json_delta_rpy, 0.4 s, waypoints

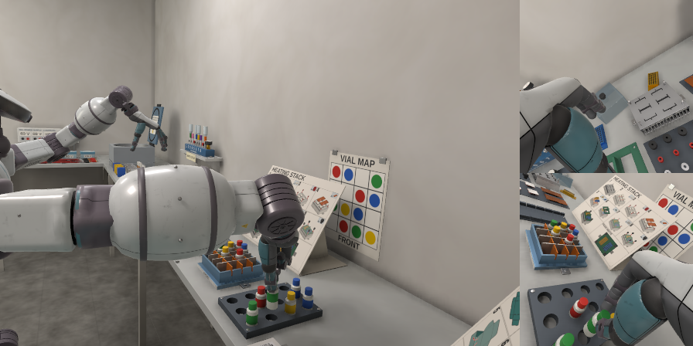R 699 -703 106, 8 10 -99, 77 63 13, 3, tips 21 40 153, 24 73 155, 9 54 85. L 716 338 288, 0 0 -100, -100 0 0, 119, tips 22 14 152, 30 -130 154, 6 -130 154. Base. Camera 268 -1270 458, 55 82 -16, 84 -55 5

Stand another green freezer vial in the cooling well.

{"right": {"position": {"x": 23.8, "y": 61.5, "z": 64.6}, "rotation": {"roll": 0.0, "pitch": 0.1, "yaw": 0.0}, "grip": 0.00, "thumb": {"thumb_x": 1.3, "thumb_y": 10.4, "thumb_z": -2.8}, "index": {"index_x": 1.5, "index_y": -10.3, "index_z": -3.1}, "middle": {"middle_x": 0.0, "middle_y": 0.1, "middle_z": -5.3}}, "left": {"position": {"x": -0.1, "y": 0.3, "z": -0.2}}, "base": {"forward": -0.1, "left": -0.1, "turn_left": 0.0}}
